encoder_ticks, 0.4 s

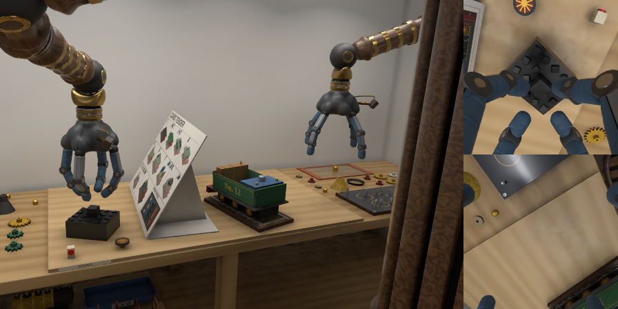R joints 48 91 -114 118 78 -69 -32, 568 -200 198, 0 0 -100, -24 97 0, 195, tips 0 -107 179, 107 0 179, 0 107 179, -107 0 179. L joints 82 78 -111 102 73 -72 -4, 555 543 125, 0 0 -100, -88 48 0, 44, tips 0 32 179, 32 0 179, 0 -32 179, -32 0 179. Torso joints 494. Base. Camera -449 611 479, 88 -39 -25, -40 -92 5
2598,3082,749,3395,2940,1268,1685,195,0,-107,179,107,0,179,0,107,179,-107,0,179,2980,2940,785,3204,2883,1225,2001,44,0,32,179,32,0,179,0,-32,179,-32,0,179,494,0,0,2048

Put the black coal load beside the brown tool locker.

2598,3082,749,3395,2940,1268,1685,195,0,-108,178,107,0,179,0,107,179,-107,0,179,2975,2918,772,3182,2865,1239,1994,44,0,31,179,31,0,179,0,-31,179,-31,0,179,494,0,0,2048
